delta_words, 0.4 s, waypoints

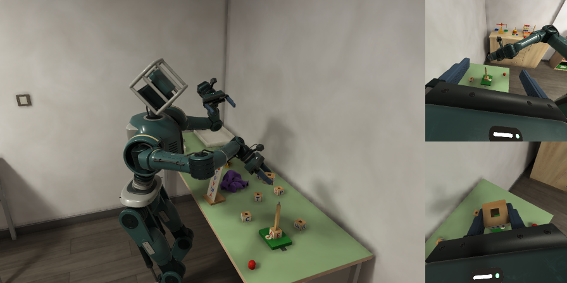R 263 663 1166, 72 63 -29, -38 0 -93, 44. L 59 437 1460, 48 29 -83, -88 19 -44, 110. Base. Camera 1013, 1 39 92, 100 -2 0

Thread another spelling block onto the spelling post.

R right 11 up 21 away 12 ccw 24 close 6 L right 0 B500500500
